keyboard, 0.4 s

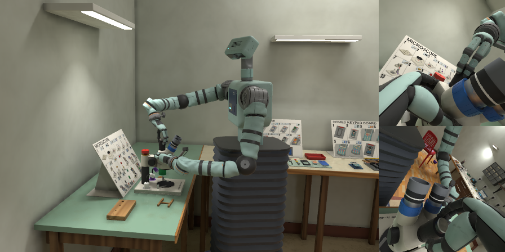R -137 373 1631, 0 100 0, 56 0 -83, 42, tips 13 12 104, 20 66 105, 6 67 105. L -116 442 1605, -1 13 99, 99 13 0, 72, tips 12 4 105, 19 -83 106, 5 -79 107. Base. Camera 631, 0 17 98, 100 -2 0

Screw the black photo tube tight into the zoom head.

R> s1 q34 x13 thumb 0 6 0 index 0 -7 0 middle 0 -8 0 L> s1 x15
